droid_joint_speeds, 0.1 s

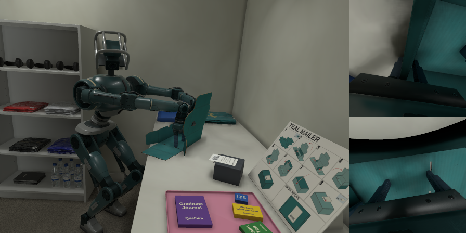R joints 92 2 -101 58 -83 82 -128, 545 13 15, 2 0 -100, 7 -100 0, 95. L joints 84 32 -86 75 98 -103 41, 488 184 27, -31 0 -95, -5 -100 1, 28. Torso joints 259. Base. Camera 1107 -1132 502, -45 86 -25, 87 48 7

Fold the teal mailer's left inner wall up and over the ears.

[0.00, 0.00, 0.00, 0.00, 0.00, 0.00, 0.00, 0.13, 0.00, 0.00, 0.00, 0.00, 0.00, 0.00, 0.00, 0.95, 0.000, 0.000, 0.000, 0.00]
